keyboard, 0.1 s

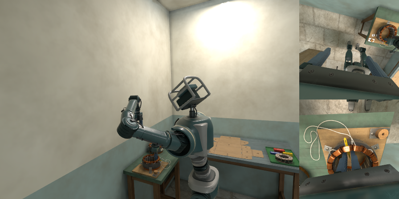R 25 704 1401, -1 100 1, -30 0 -95, 13. L -105 324 1049, 0 100 0, 49 0 87, 110. Base. Camera 791, -1 11 99, 100 5 0

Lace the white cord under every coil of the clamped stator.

R> z8
